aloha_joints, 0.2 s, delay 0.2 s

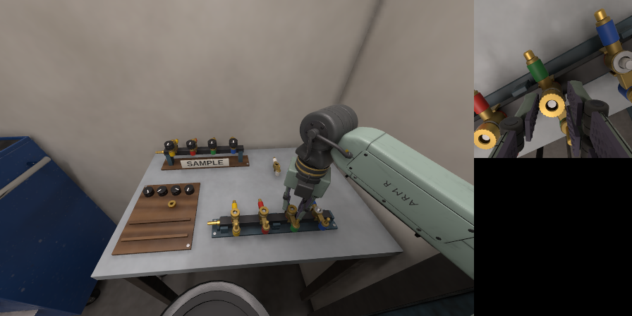R joints 119 102 -62 130 -62 102 59, 426 -248 86, 1 1 -100, -68 -73 -1, 28. Torso joints 586. Base. Camera 237 -25 468, 73 -23 -64, -30 -95 0
[2.084, 1.785, -1.087, 2.264, -1.080, 1.778, 1.036, 0.23, 0.586, 0.000, 0.000, 0.000]

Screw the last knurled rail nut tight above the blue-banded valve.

[2.083, 1.795, -1.077, 2.258, -1.067, 1.781, 1.041, 0.32, 0.586, 0.000, 0.000, 0.000]
